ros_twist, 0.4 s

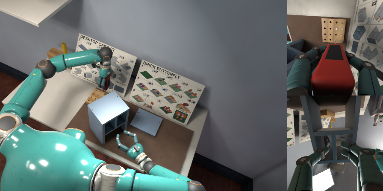R 321 -163 164, 46 89 -1, -89 46 0, 30, tips 0 -24 145, 12 22 146, -12 23 146. L 559 67 210, -2 -1 -100, 100 -2 -2, 35, tips 0 25 145, 12 -27 146, -12 -27 146. Base. Camera -190 -337 1284, 58 12 -80, 38 -91 13

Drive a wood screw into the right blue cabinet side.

right_twist: {linear: {x: 0.000, y: 0.000, z: 0.000}, angular: {x: 0.00, y: 0.00, z: 0.00}}
right_gripper: {position: 0.030}
right_thumb: {thumb_x: 0.000, thumb_y: 0.000, thumb_z: 0.000}
right_index: {index_x: 0.000, index_y: 0.000, index_z: 0.000}
right_middle: {middle_x: 0.000, middle_y: 0.000, middle_z: 0.000}
left_twist: {linear: {x: 0.001, y: -0.002, z: -0.042}, angular: {x: 0.00, y: 0.00, z: 0.00}}
left_gripper: {position: 0.021}
left_thumb: {thumb_x: 0.000, thumb_y: 0.000, thumb_z: 0.000}
left_index: {index_x: 0.000, index_y: 0.000, index_z: 0.000}
left_middle: {middle_x: 0.000, middle_y: 0.000, middle_z: 0.000}
cmd_vel: {linear: {x: 0.000, y: 0.000}, angular: {z: 0.000}}
